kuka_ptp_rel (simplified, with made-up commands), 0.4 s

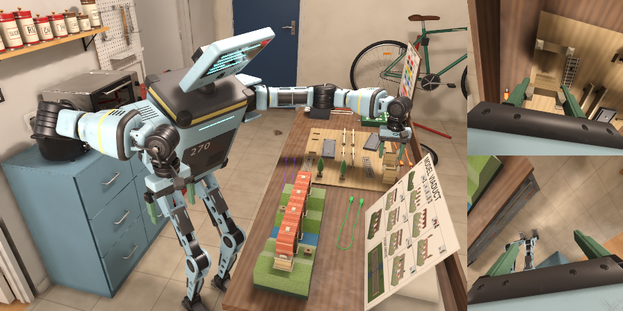R joints 8 122 26 116 119 -81 36, 411 -369 216, 0 0 -100, 0 -100 0, 110. L joints 116 49 -84 48 86 -94 -62, 608 524 95, 0 0 -100, -87 -50 0, 59. Torso joints 406. Base. Camera 1094 -734 788, -66 58 -48, 67 74 -5

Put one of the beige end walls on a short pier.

R: PTP_REL {A1 -0.20, A2 0.08, A3 -0.01, A4 0.01, A5 -0.03, A6 0.15, A7 0.03}
L: PTP_REL {A1 6.81, A2 1.87, A3 -0.34, A4 11.31, A5 2.13, A6 -7.28, A7 9.60}
L: GRIP(49.5)
